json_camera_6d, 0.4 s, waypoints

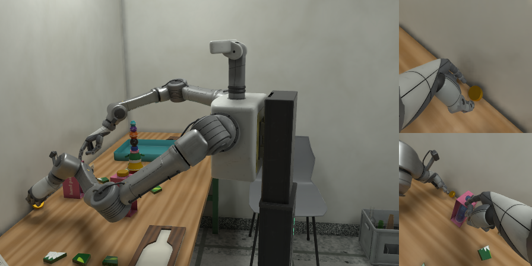R -468 115 1708, 7 100 -3, -99 7 -9, 0, tips 27 85 102, 31 119 131, 5 44 70, -11 40 64. L -659 267 1560, -31 52 79, 68 -46 57, 34, tips 13 -16 134, 16 -85 136, 7 -47 81, -11 -43 72. Base. Camera 1494, -1 -97 -26
{"right": {"position": [-0.468, 0.115, 1.708], "rotation": [0.087, -0.033, -0.996, -0.994, 0.070, -0.089], "gripper": 0.000, "thumb": [0.027, 0.085, 0.102], "index": [0.031, 0.119, 0.131], "middle": [0.005, 0.044, 0.070], "ring": [-0.011, 0.040, 0.064]}, "left": {"position": [-0.659, 0.267, 1.560], "rotation": [-0.662, -0.718, 0.214, 0.681, -0.457, 0.573], "gripper": 0.034, "thumb": [0.013, -0.016, 0.134], "index": [0.016, -0.085, 0.136], "middle": [0.007, -0.047, 0.081], "ring": [-0.011, -0.043, 0.072]}, "base": [0.000, 0.000, 0.000]}

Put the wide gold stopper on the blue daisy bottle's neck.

{"right": {"position": [-0.468, 0.116, 1.709], "rotation": [0.084, -0.032, -0.996, -0.993, 0.076, -0.087], "gripper": 0.000, "thumb": [0.027, 0.085, 0.102], "index": [0.030, 0.117, 0.131], "middle": [0.006, 0.044, 0.070], "ring": [-0.011, 0.041, 0.064]}, "left": {"position": [-0.668, 0.277, 1.571], "rotation": [-0.741, -0.665, 0.091, 0.540, -0.509, 0.670], "gripper": 0.034, "thumb": [0.013, -0.016, 0.134], "index": [0.016, -0.086, 0.136], "middle": [0.007, -0.047, 0.081], "ring": [-0.011, -0.043, 0.071]}, "base": [0.000, 0.000, 0.000]}
